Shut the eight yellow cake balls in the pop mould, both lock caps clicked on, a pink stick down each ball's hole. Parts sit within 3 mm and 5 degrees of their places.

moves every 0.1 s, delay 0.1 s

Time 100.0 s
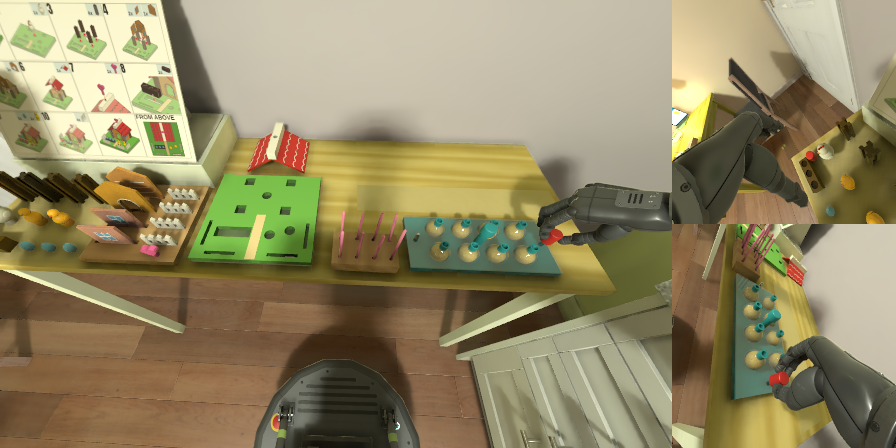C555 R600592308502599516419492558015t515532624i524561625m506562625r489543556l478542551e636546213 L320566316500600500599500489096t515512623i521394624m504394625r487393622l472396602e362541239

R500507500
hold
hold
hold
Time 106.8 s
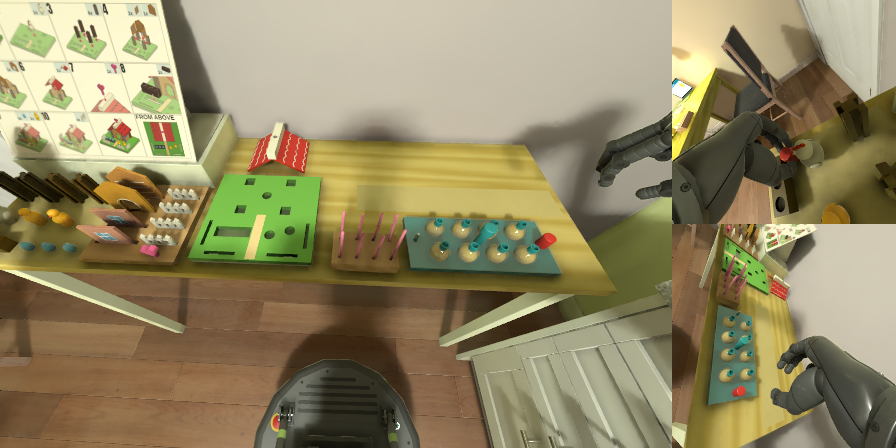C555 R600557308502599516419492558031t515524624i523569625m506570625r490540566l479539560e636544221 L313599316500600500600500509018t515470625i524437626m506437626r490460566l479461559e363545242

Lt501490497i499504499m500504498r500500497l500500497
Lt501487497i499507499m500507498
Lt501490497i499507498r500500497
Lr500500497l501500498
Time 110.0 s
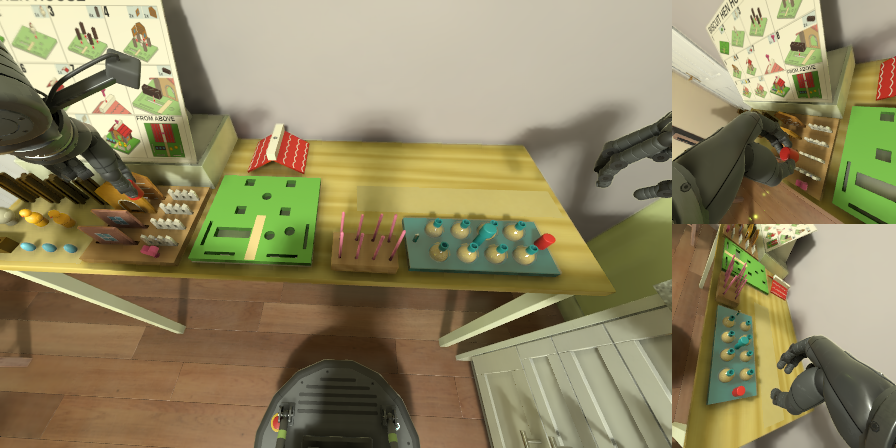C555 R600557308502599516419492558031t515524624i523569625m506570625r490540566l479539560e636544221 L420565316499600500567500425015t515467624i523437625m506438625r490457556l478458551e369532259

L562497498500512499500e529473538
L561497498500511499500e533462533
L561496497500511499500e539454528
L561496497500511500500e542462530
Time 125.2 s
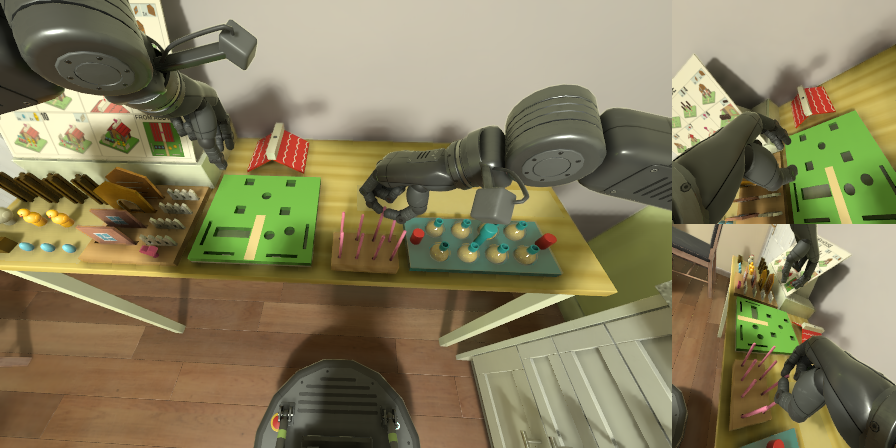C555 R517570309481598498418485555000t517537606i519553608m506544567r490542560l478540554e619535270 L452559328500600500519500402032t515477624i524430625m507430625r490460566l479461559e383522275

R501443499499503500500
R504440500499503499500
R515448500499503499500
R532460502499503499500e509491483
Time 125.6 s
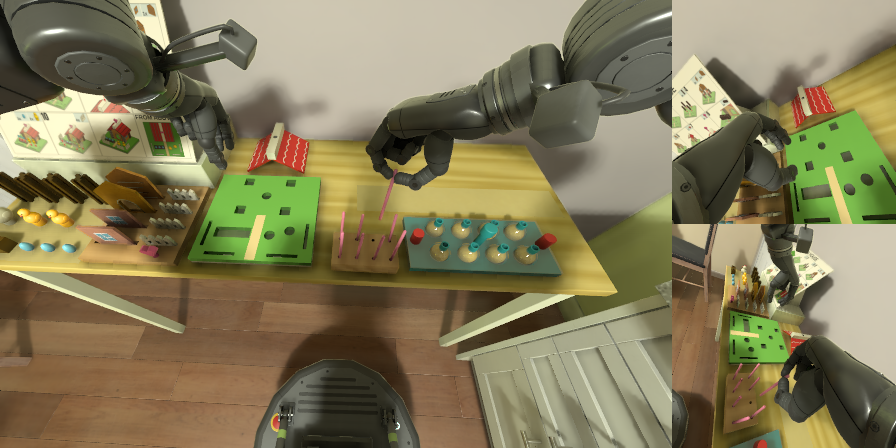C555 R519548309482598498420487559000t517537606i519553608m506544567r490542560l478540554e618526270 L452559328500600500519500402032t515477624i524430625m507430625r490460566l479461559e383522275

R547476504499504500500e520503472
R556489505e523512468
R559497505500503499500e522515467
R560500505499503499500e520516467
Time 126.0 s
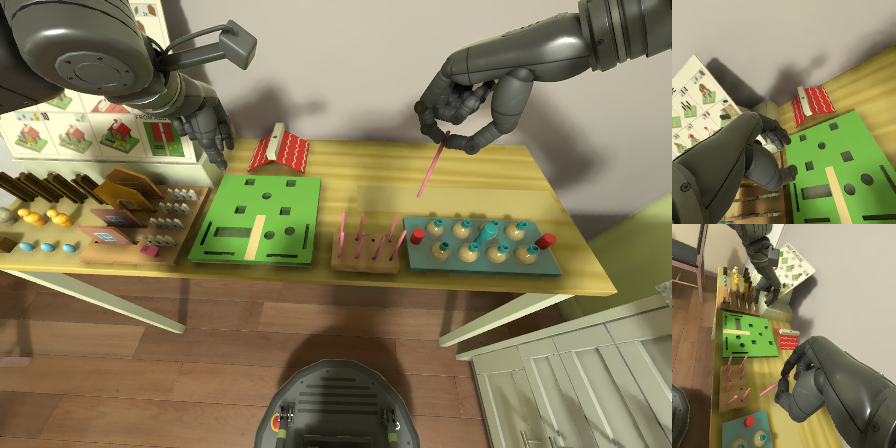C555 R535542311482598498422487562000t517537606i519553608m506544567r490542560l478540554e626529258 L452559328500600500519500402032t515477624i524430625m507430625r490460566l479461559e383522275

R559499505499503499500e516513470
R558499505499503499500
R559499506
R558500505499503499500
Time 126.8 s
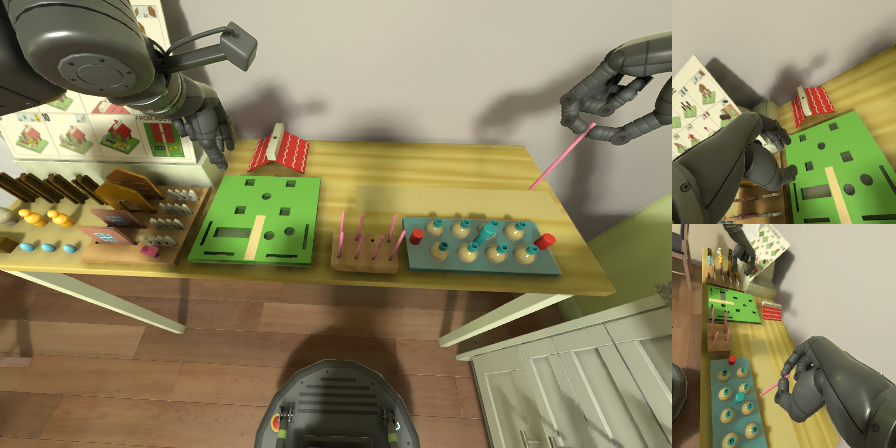C555 R583545316484599497428490569000t517537606i519553608m506544567r490542560l478540554e633538240 L452560328500600500519500402032t515477624i524430625m507430625r490460566l479461559e383522276

R523543502
R510548501
R502540499
R499528499
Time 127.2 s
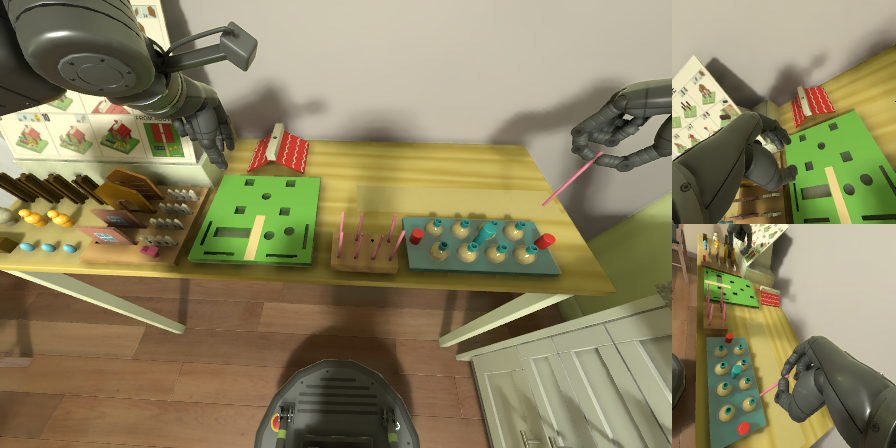C555 R589560317484599497428490569000t517537606i519553608m506544567r490542560l478540554e635543234 L452560328500600500519500402032t515477624i524430625m507430625r490460566l479461559e382522276

R498515499
hold
hold
hold
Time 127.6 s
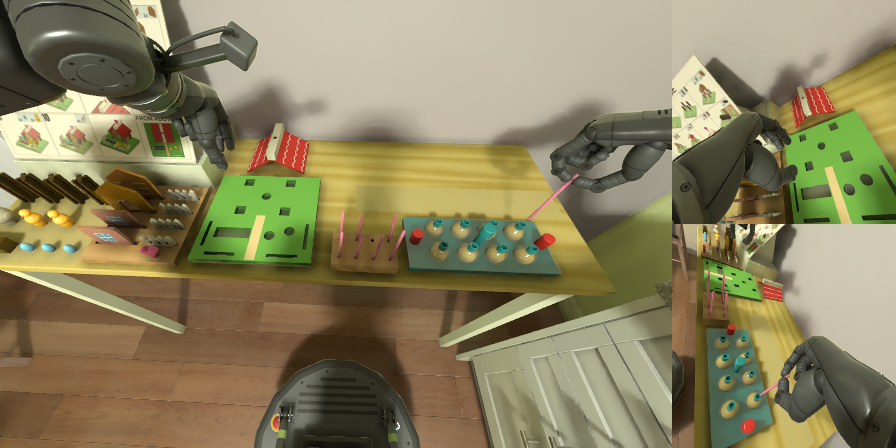C555 R589566317484599497428490569000t517537606i519553608m506544567r490542560l478540554e635543233 L452560328500600500519500402032t515477624i524430625m507430625r490460566l479461559e383522276

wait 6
R497502499501500500500
R497506498502500499500
R497509498
R499510498t502502500i501497498
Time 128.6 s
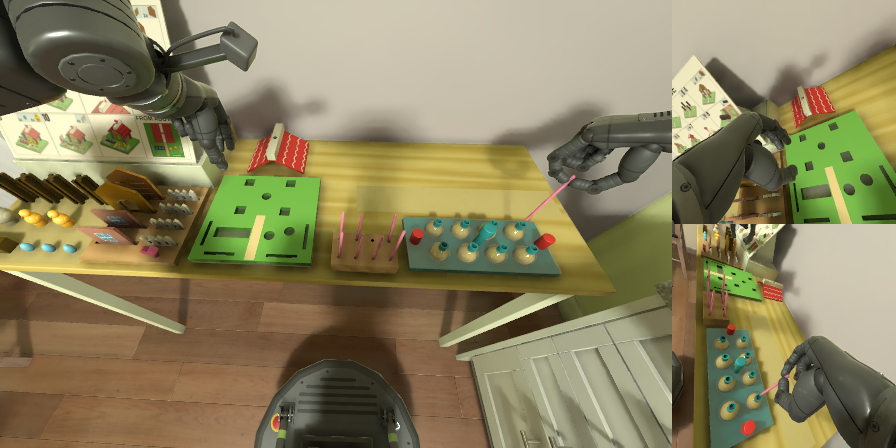C555 R588567317485599498428490568000t517537606i519553608m506544567r490542560l478540554e635544231 L452560328500600500519500402032t515477624i524430625m507430625r490460566l479461559e383522276

R499513499
R500516499
R500517499
R499517499
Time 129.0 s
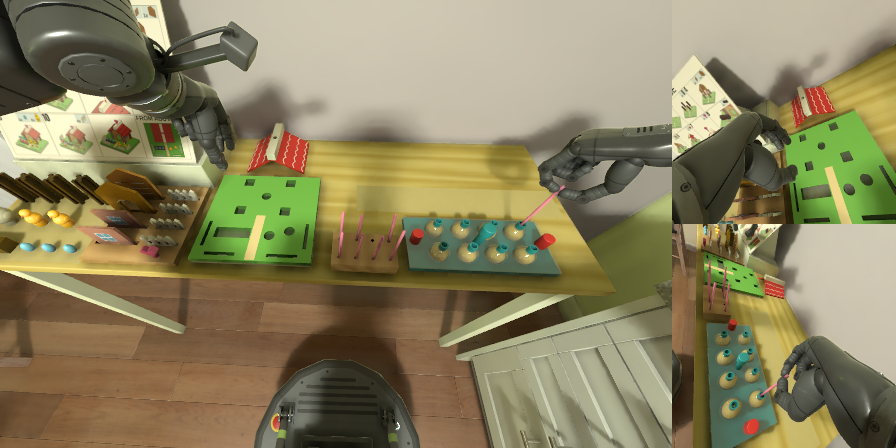C555 R588573317485599499428490568000t519537607i519553608m506544567r490542560l478540554e635544230 L452560329500600500519500402032t515477624i524430625m507430625r490460566l479461559e383522276

R499517499
R499515499t499503498
R499509499i500499500
R499503499
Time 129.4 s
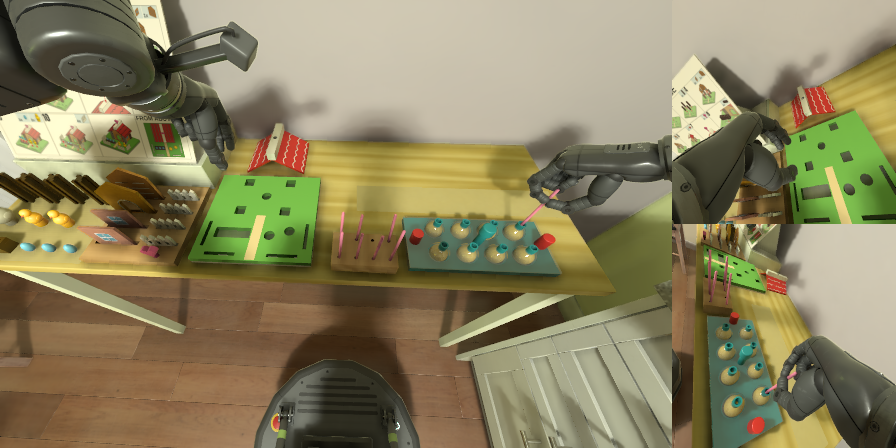C555 R588580317485599499428490568000t519539605i520550606m506544567r490542560l478540554e636545229 L452560329500600500519500402032t515477624i524430625m507430625r490460566l479461559e383522276

Rt499501500
Rm500500501
hold
Ri499500500r500499501l501500501
R500498499t499497501i499505501m500500502r500499503l500500502
Rt499494501i498509501m500500505r500498504l500499504
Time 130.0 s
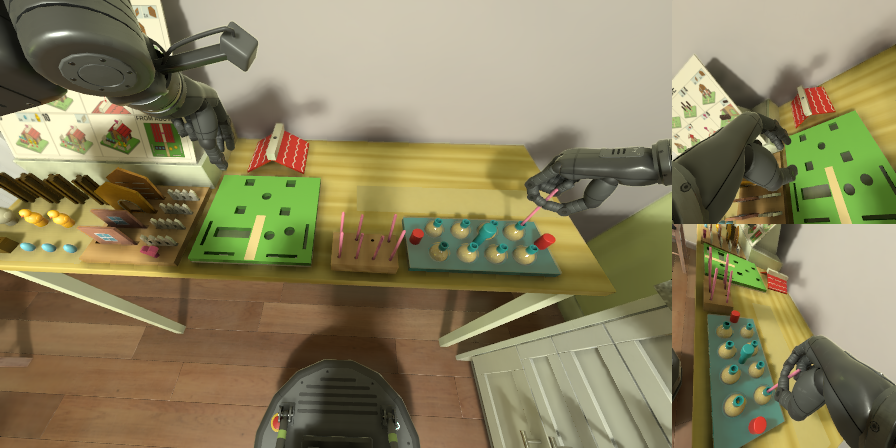C555 R588580317485599499428490568000t518539605i519551607m506544568r490541561l479540555e636545229 L452560329500600500519500402032t515477624i524430625m507430625r490460566l479461559e383522276

R500497499t499493501i498510501m500500505l500499504
R499497499i499508500m500500505r500500502
Ri499504500m500500502r500500502
R498488499500500498500i500501500m500500501
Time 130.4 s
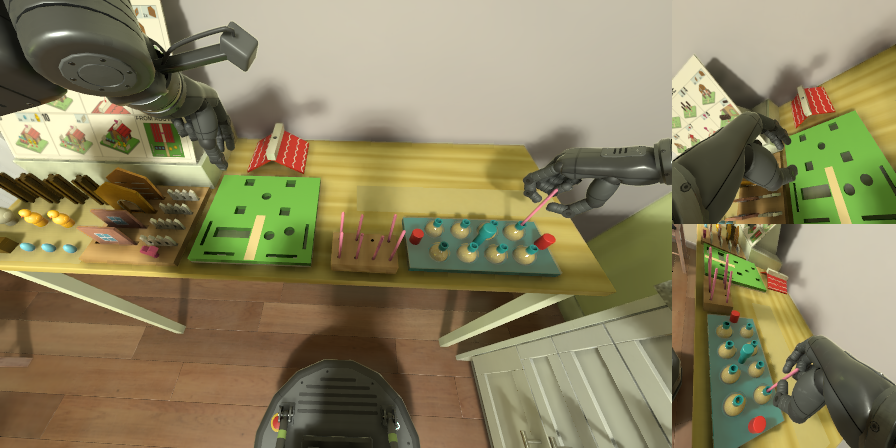C555 R588580317485599499428490568005t517533606i518562608m506544574r490540564l479539559e636545229 L452560329500600500519500402032t515477624i524430625m507430625r490460566l479461559e383522276

R498471499501500495500
R502465498503500492500
R509476496503500490500
R511492495502500492500
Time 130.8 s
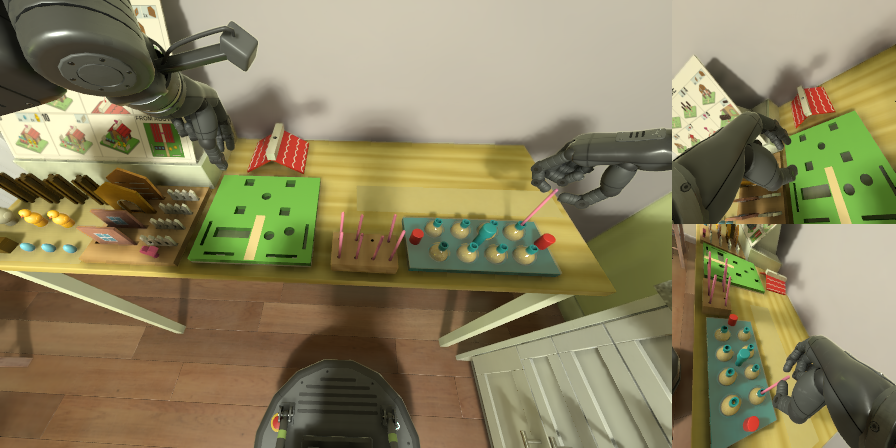C555 R589571316492600501427493568006t517532607i518562608m506544574r490540566l479539559e635544230 L452560328500600500519500402032t515477624i524430625m507430625r490460566l479461559e383522276

R508501497
R502506498
R499509497
R498511496
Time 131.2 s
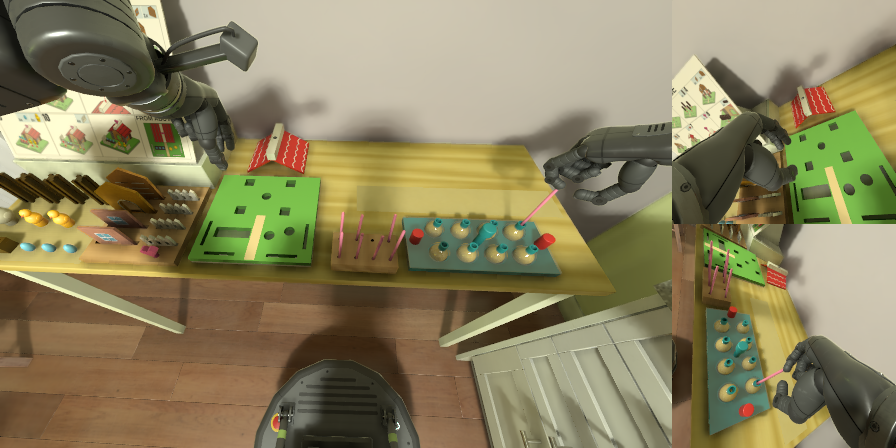C555 R592571316497600502427496568005t517532607i518561607m506544574r490540566l479539559e636544229 L452560329500600500519500402032t515477624i524430625m507430625r490460566l479461559e383522276

R499513495
R499511496
hold
Ri499501502
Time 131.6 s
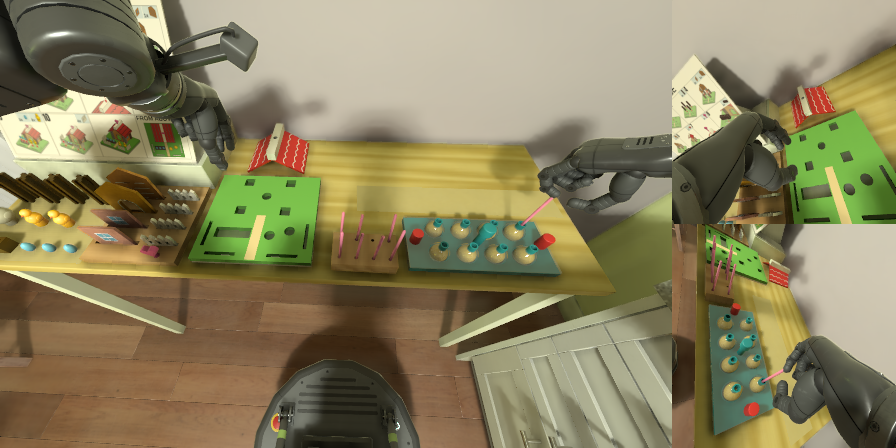C555 R592575315497600502427496568005t517532607i518561607m506544574r490540566l479539559e636544227 L452560329500600500519500402032t515477624i524430625m507430625r490460566l479461559e383522276

hold
hold
Ri499502502
R499498499
R499493499500499500500
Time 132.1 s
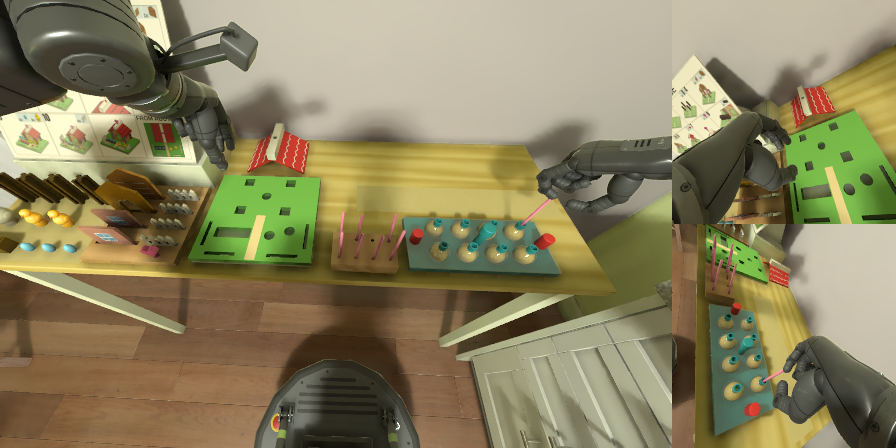C555 R592575314497600502427496568005t517532607i518561608m506544574r490540566l479539559e636544227 L452560329500600500519500402032t515477624i524430625m507430625r490460566l479461559e383522276

R493489498500497500500
R483488496500494501500i500500499
R468491493500492502500i500499499
R456495490500491503500i500499499
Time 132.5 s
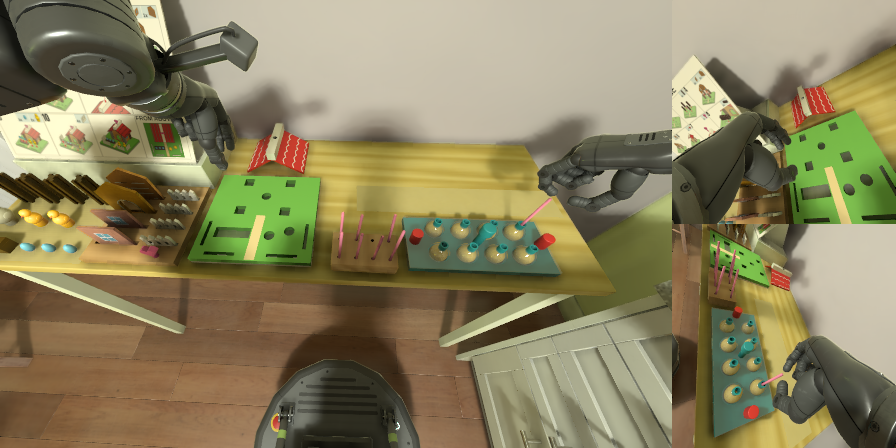C555 R586572313496600502423496563006t517532607i518563609m506544574r490540566l479539559e635544230 L452560329500600500519500402032t515477624i524430625m507430625r490460566l479461559e383522276

R448497489500491503500i500499499
R444498488500490503500
R444499488500490503500
R444499488500490503500
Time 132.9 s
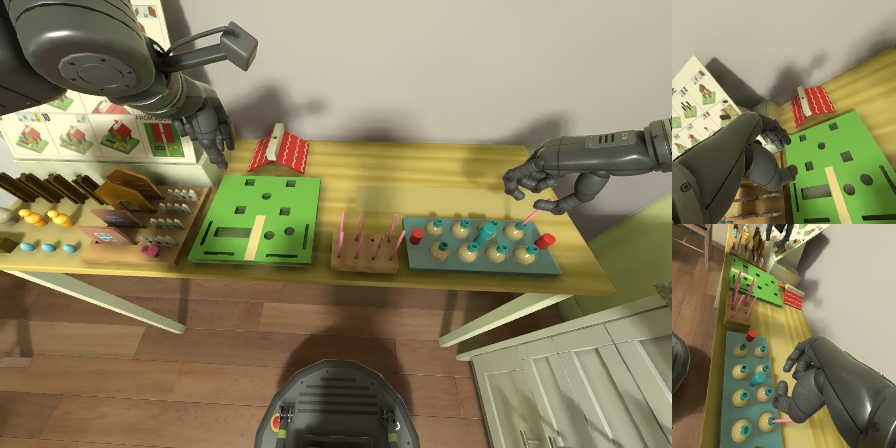C555 R569571310492600501416493555006t517532607i518562608m506544574r490540566l479539559e635544237 L452560329500600500519500402032t515477624i524430625m507430625r490460566l479461559e383522276

R444499488500490503500e493498530
R444499488500490503500e491497533
R443499487500490503500e489496535
R445499488501490503500e486497537
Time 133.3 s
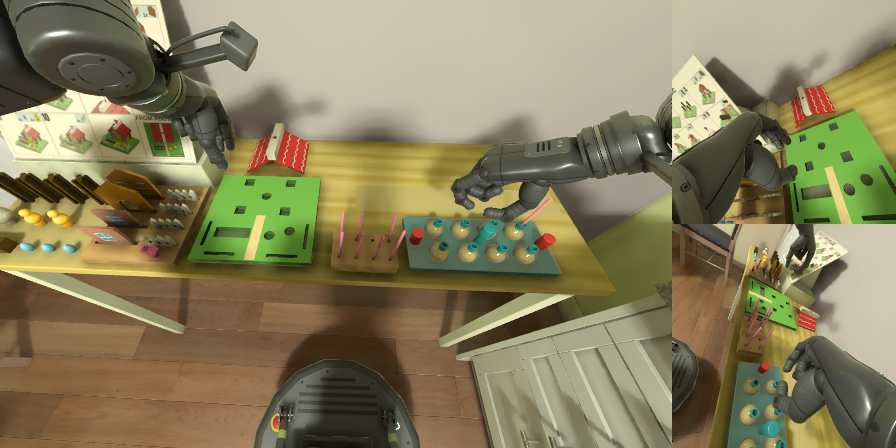C555 R547571305489599500410490543006t517532607i518562608m506544574r490540566l479539559e631543249 L452560328500600500519500402032t515477624i524430625m507430625r490460566l479461559e383522276

R449499489501490503500
R456501490500491503500
R467503493500494503500
R481508495
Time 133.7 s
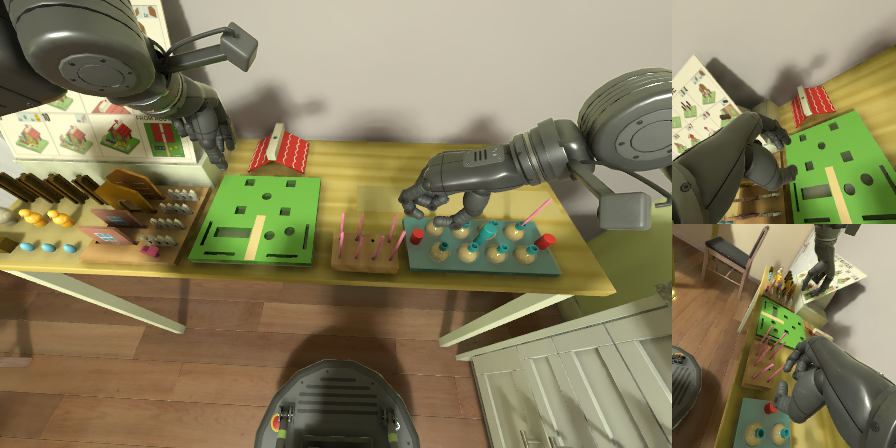C555 R529572302486599498406487531006t517532607i518562608m506544574r490540566l479539559e626543262 L452560328500600500519500402032t515477624i524430625m507430625r490460566l479461559e383522275

R492508497
hold
hold
hold
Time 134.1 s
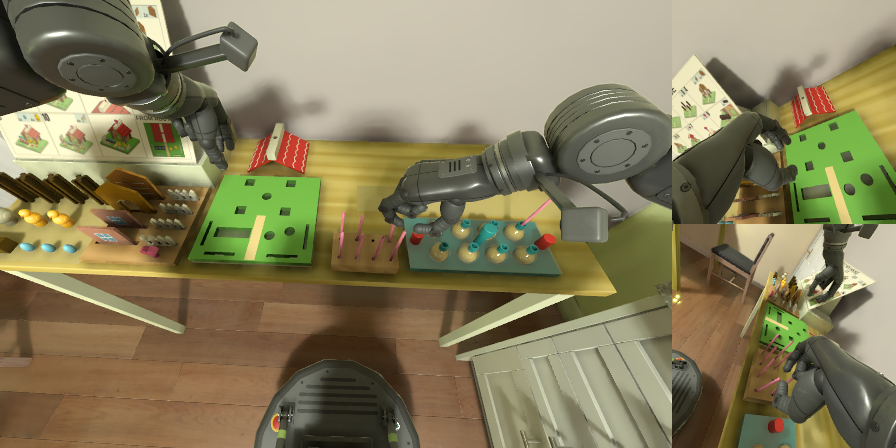C555 R525574301484599498406486530006t517532607i518562608m506544574r490540566l479539559e625544263 L452560328500600500519500402032t515477624i524430625m507430625r490460566l479461559e383522275

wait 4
R501500499
hold
hold
hold
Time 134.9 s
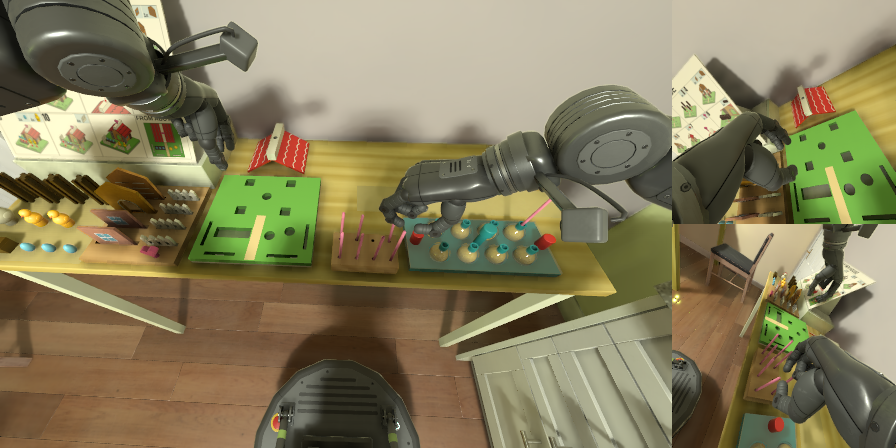C555 R526574301484599498406486530006t517532607i518562608m506544574r490540566l479539559e625544263 L452560328500600500519500402032t515477624i524430625m507430625r490460566l479461559e383522275

R498503500
R497508500
R497512499
R498513498500499500500t500502500i500497500
R499510498t500505500i500495500
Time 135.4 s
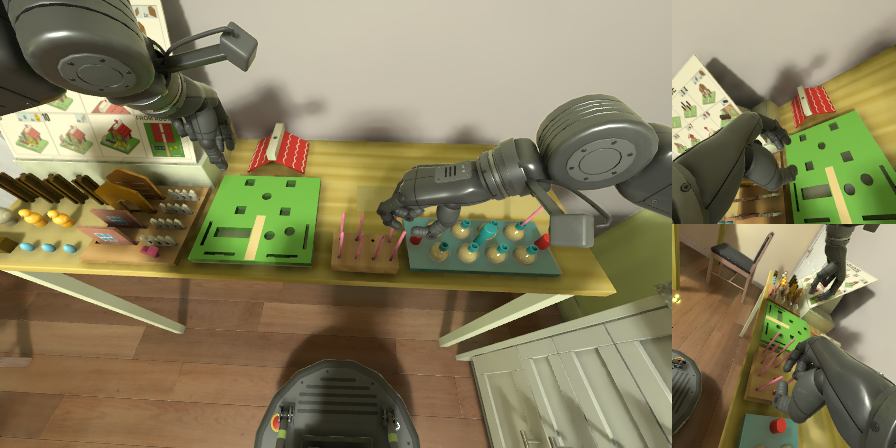C555 R525578301484599498406486530005t517532607i518561608m506544574r490540566l479539559e625546263 L452560328500600500519500402032t515477624i524430625m507430625r490460566l479461559e383522275

R499506499
Ri500495500
Ri500495500
R500499499t500501500i500495500
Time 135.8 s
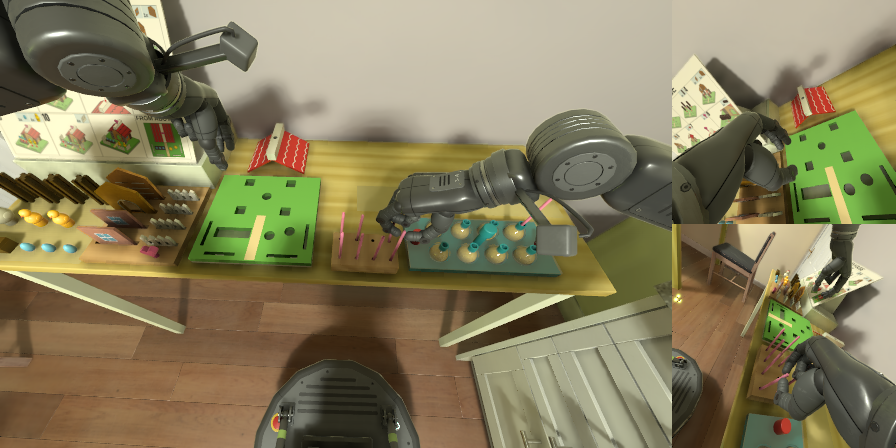C555 R525580301484599498406486529000t517537607i519555608m506544574r490540566l479539559e625546263 L452560328500600500519500402032t515477624i524430625m507430625r490460566l479461559e383522275

Rt500502500i500495500
Rt501500499i501498499
Rt501501498i501498498m500500497r500501498l500501498
Rt501504498i501496498r500500497l501500497
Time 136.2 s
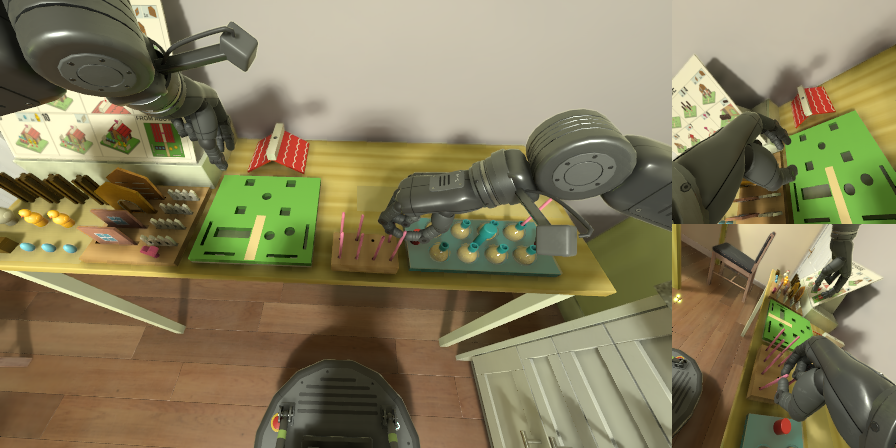C555 R525580301484599498406486529000t517536607i519553609m506544574r490540566l479539559e625546263 L452560328500600500519500402032t515477624i524430625m507430625r490460566l479461559e383522275

R500496499m500500497l501500497
R501489499m500500497r500500497l500500498
R501477500500502499500t500503499m500500497l500501498
R501465500500504499500m500500497e499483502
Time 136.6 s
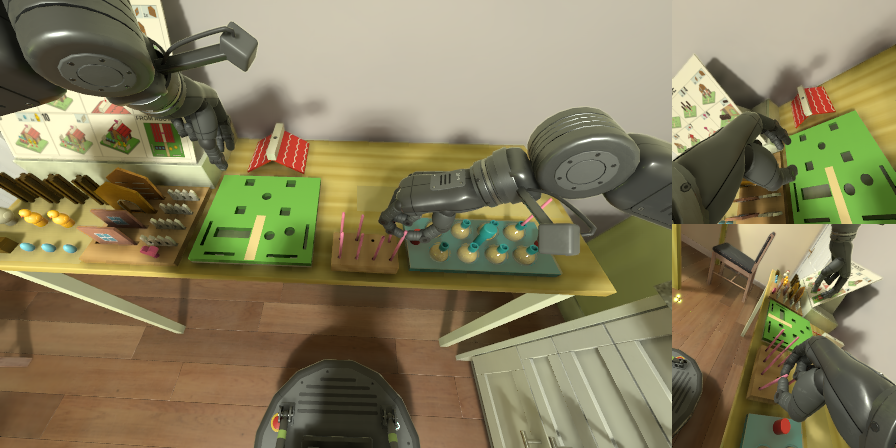C555 R525578301484599498406486530000t518537607i519553609m507544570r490540562l479539556e625545264 L452560328500600500519500402032t515477624i524430625m507430625r490460566l479461559e383522275

R506460500500506499500r499501499e500480498
R515463499500508499500
R530474500501510498500
R546487500501512498500
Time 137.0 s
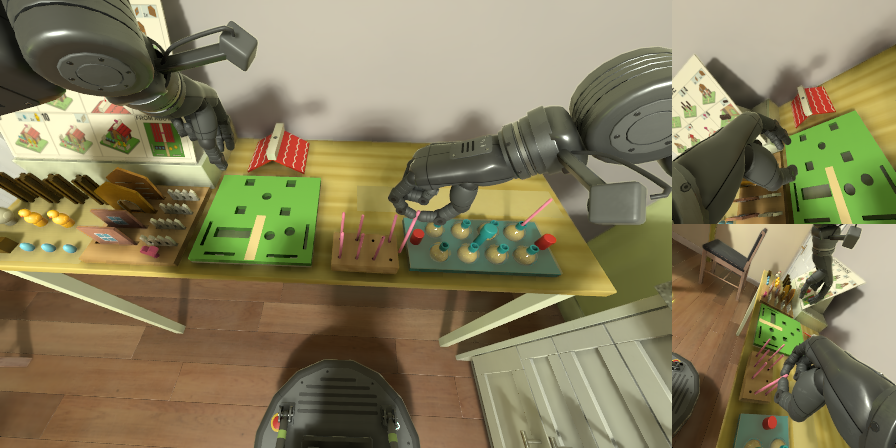C555 R529564301486599500408487538000t517537607i519553609m507544567r490541561l479540555e627539260 L452560328500600500519500402032t515477624i524430625m507430625r490460566l479461559e383522275

R557496501501513498500
R562500501500513498500
R563499501500512498500
R563499501500512498500
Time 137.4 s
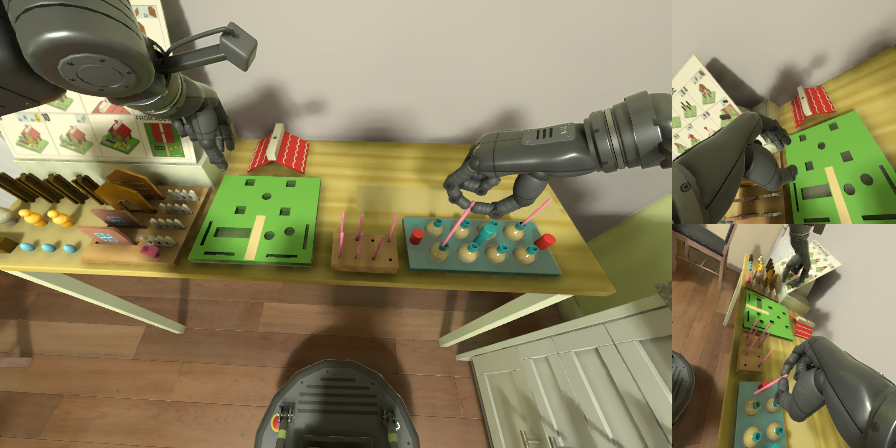C555 R550563302488599503416489552000t517537607i519553609m507544567r490541561l479540555e634542240 L452560328500600500519500402032t515477624i524430625m507430625r490460566l479461559e383522276

R563499501501513498500
R564499501501513497500
R560499501501513497500
R553500501500512498500
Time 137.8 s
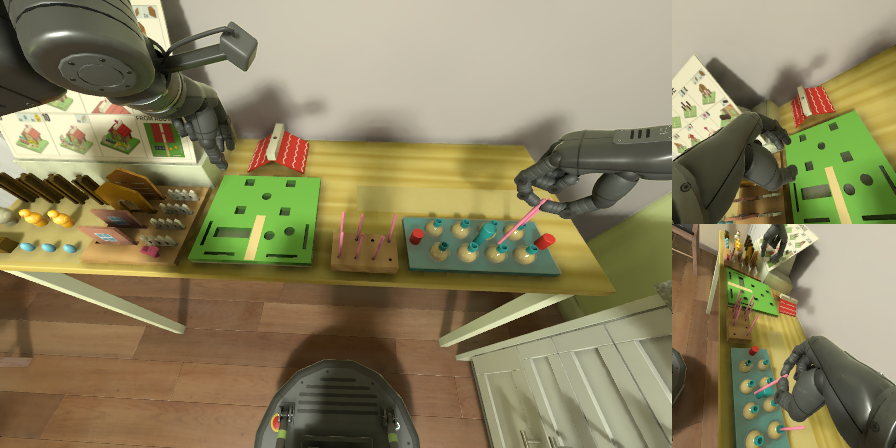C555 R574563303492599505425490566000t517537607i519553609m507544567r490541561l479540555e636544223 L452560329500600500519500402032t515477624i524430625m507430625r490460566l479461559e383522276

R539502501500509498500
R524507500 L499499499
R511509500
hold
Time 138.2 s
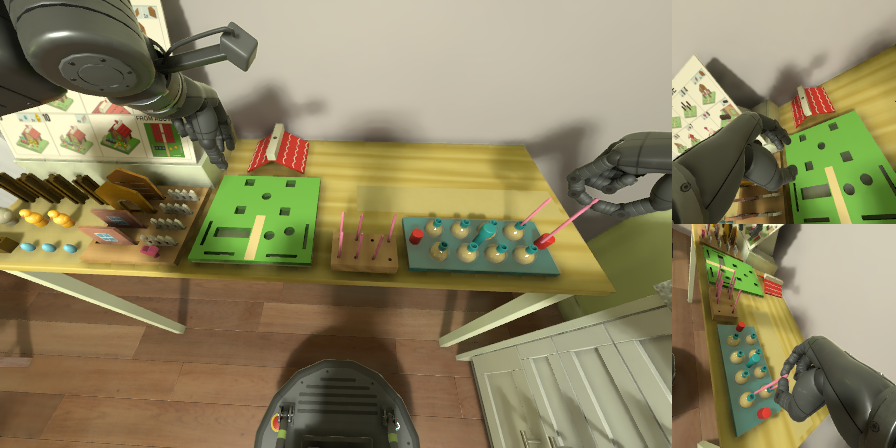C555 R589565304494600506432491573000t517537607i519553609m507544567r490541561l479540555e636544216 L452560329500600500519500402032t515477624i524430625m507430625r490460566l479461559e383522276

hold
hold
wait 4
R498499499
hold
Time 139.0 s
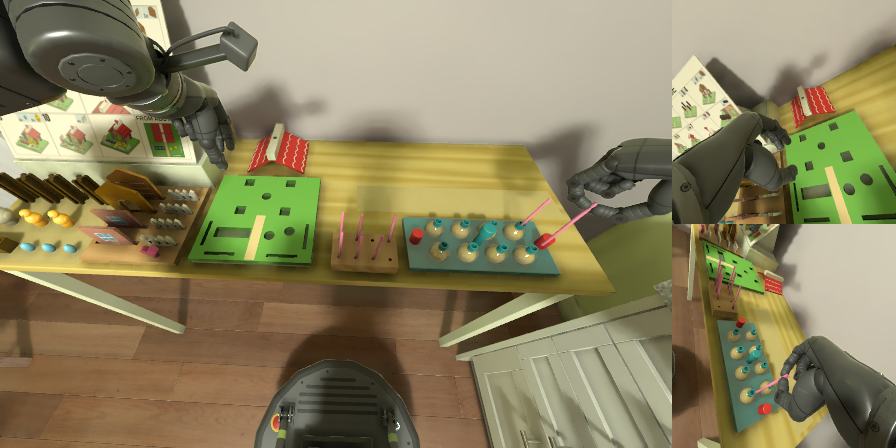C555 R589566304494600506432491573000t517537607i519553609m507544567r490541561l479540555e636544216 L452560329500600500519500402032t515477624i524430625m507430625r490460566l479461559e383522276

hold
hold
R499502500501500502500
R499506500
R499509499501500502500e501504494
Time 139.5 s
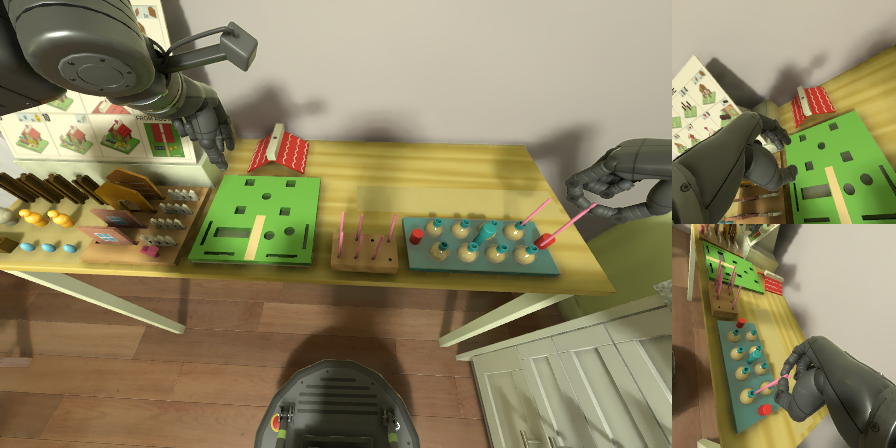C555 R589566304493599507432490573000t517537607i519553609m507544567r490541561l479540555e636544215 L452560329500600500519500402032t515477624i524430625m507430625r490460566l479461559e383522276

R499510499
R499512499
R499515499
R499511499
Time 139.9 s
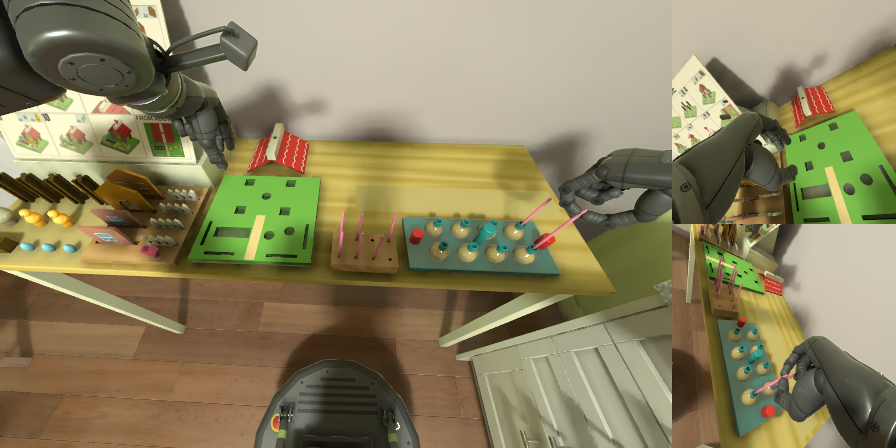C555 R588571304492599507432489573000t517537607i519553609m507544567r490541561l479540555e635545214 L452560328500600500519500402032t515477624i524430625m507430625r490460566l479461559e383522276

hold
hold
hold
R499501499t501505498i501495497m500500499r500501498l500500499
R499505499i501494496m500501498l500501498
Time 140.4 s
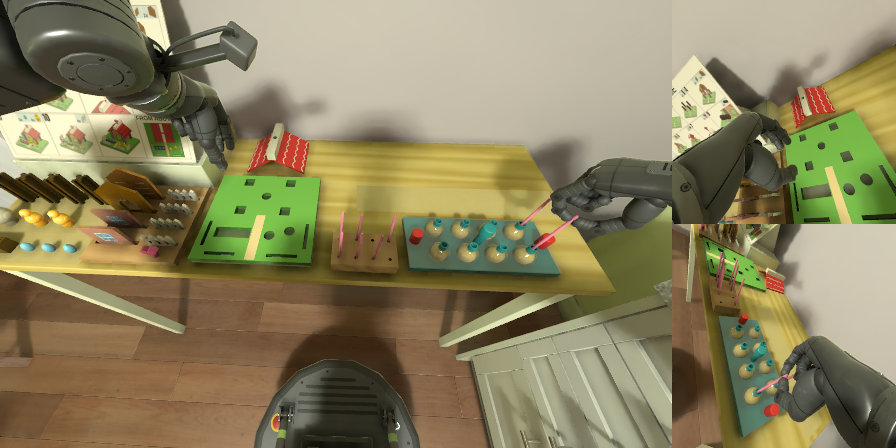C555 R588574304492599507432489573000t517537607i519552609m507544567r490541560l478540555e635545213 L452560328500600500519500402032t515477624i524430625m507430625r490460566l479461559e383522276

R499509499m500500497r500501497
R499511500t502506497m500500497l500501498
R499513500t501505498m500501498r500501498l500501498
R500513499m500501498r500501498
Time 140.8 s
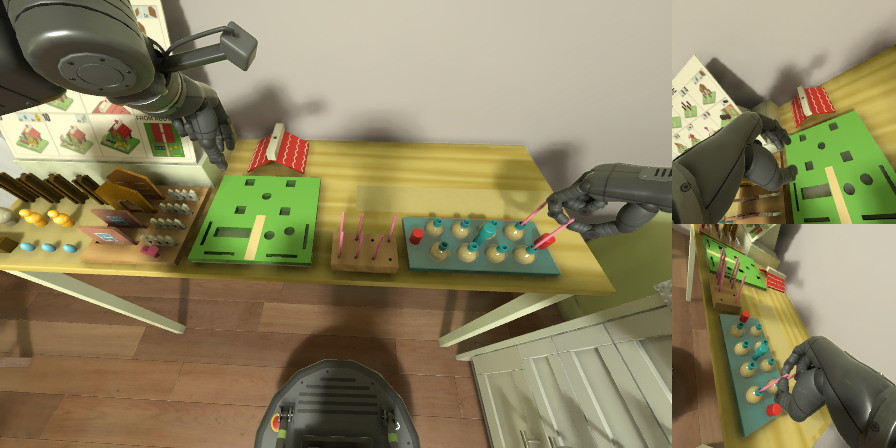C555 R588577304492599508432489573000t518537606i519552608m507544564r490542558l478541552e635545213 L452560329500600500519500402032t515477624i524430625m507430625r490460566l479461559e383522276

R500509499
hold
hold
hold
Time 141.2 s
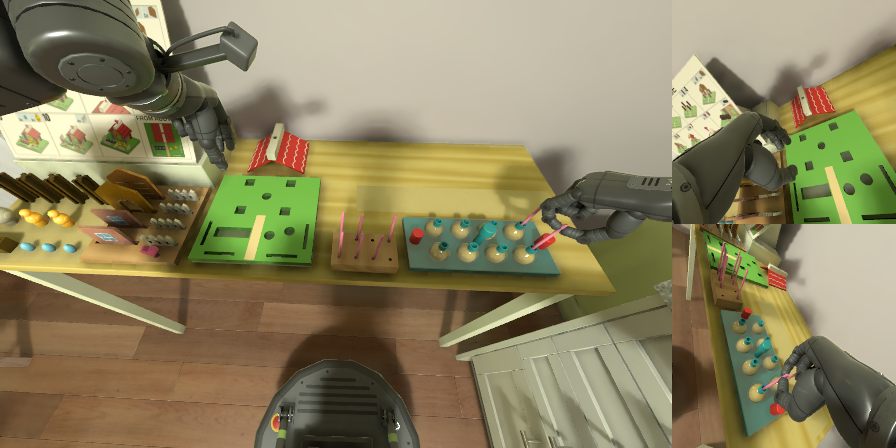C555 R589579304492599508432489573000t518537606i519552608m507545563r490543556l478542551e635545212 L452560329500600500519500402032t515477624i524430625m507430625r490460566l479461559e383522276

hold
hold
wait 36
Rt501504498i500497498
R499499500t500501500i500499500
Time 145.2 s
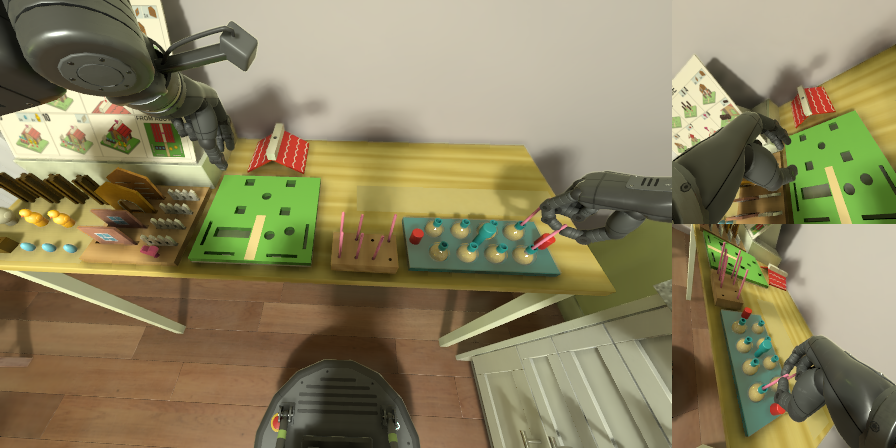C555 R589580304492599508432489573000t518537606i519552608m507545563r490543556l478542551e635545212 L452560328500600500519500402032t515477624i524430625m507430625r490460566l479461559e383522276

Rt500499500i500501500
R499498500t500498500i500501500
Rt500498500i500502500
R499497499t500497500i500503500
R499492499t500494500i499508500m500499503r500499502l500499501
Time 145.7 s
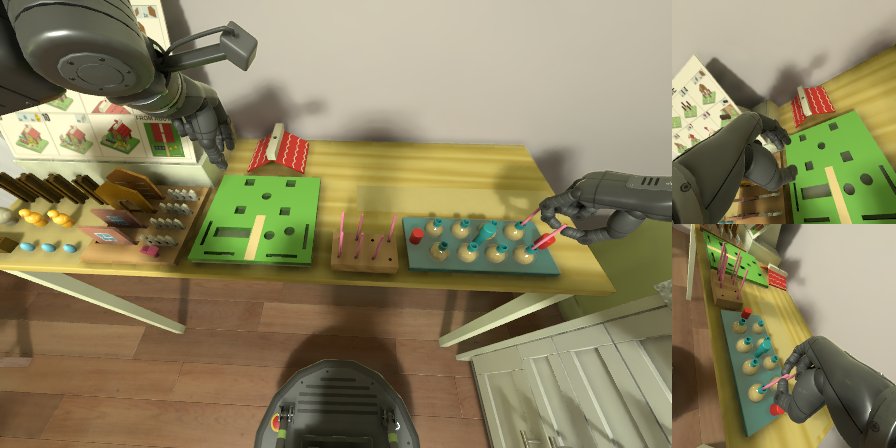C555 R589579304492599507432489573000t518535606i519554608m507545563r490543556l478542551e635545212 L452560328500600500519500402032t515477624i524430625m507430625r490460566l479461559e383522276

R498484499500499500500t500496500m500499507r500497503l501498505
R494472500501497499500t500499500m500498507r500498506l500499503
R486464501501496499500t500502500m500499507r500499504l501498505
R469467502501495498500m500500505l501499504
